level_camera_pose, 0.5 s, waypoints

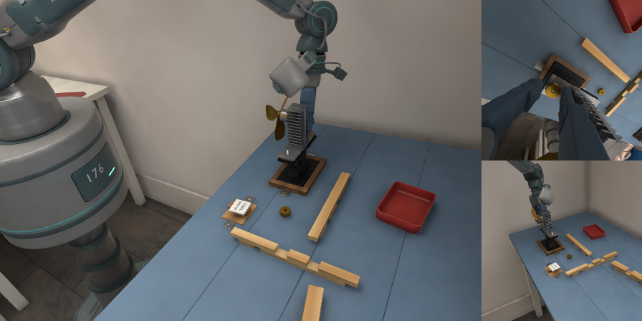R 117 412 706, -12 97 -21, -25 -23 -94, 34. Base. Camera 1340, -7 58 81, 99 12 0
R529603427488597479475477406034 B500500500

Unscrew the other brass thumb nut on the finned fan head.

R529602427487597480472477407034
